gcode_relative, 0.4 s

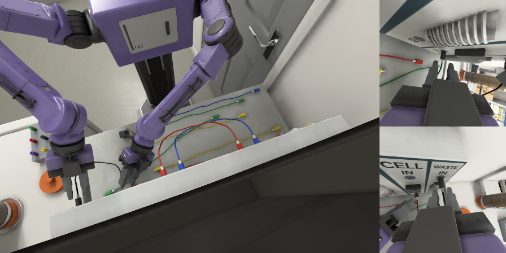R 593 -337 246, 64 -32 -70, -1 -91 41, 23. L 589 -241 122, 52 -64 -57, -1 -67 74, 25. Base. Camera 717 -67 776, -34 13 -93, 34 94 0

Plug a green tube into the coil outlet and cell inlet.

T1 G91 G1 X0.0 Y-0.3 Z-0.9 A-0.3 B0.3 C0.0 S8.5
